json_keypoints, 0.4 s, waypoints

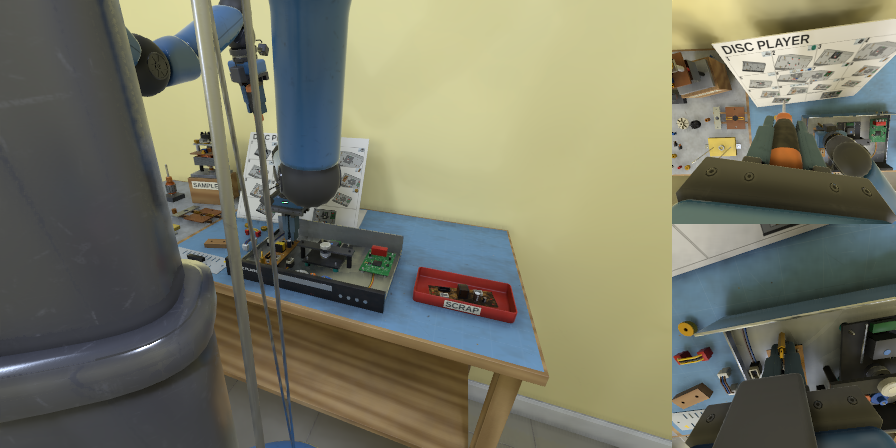R 442 -218 34, 0 0 -100, -58 -82 0, 8. L 612 -160 359, 20 -14 -97, -75 -66 -6, 29. Base. Camera -338 -132 436, 87 -24 -43, -26 -96 1
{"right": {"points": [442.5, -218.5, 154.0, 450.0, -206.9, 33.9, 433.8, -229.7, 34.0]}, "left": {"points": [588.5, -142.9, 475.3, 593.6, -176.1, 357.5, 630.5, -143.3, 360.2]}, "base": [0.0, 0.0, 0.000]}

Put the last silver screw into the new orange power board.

{"right": {"points": [442.0, -218.1, 155.0, 451.2, -205.6, 35.0, 433.0, -230.7, 35.0]}, "left": {"points": [588.1, -143.8, 476.1, 603.6, -166.5, 358.9, 618.7, -153.2, 360.0]}, "base": [0.3, -0.2, 0.000]}
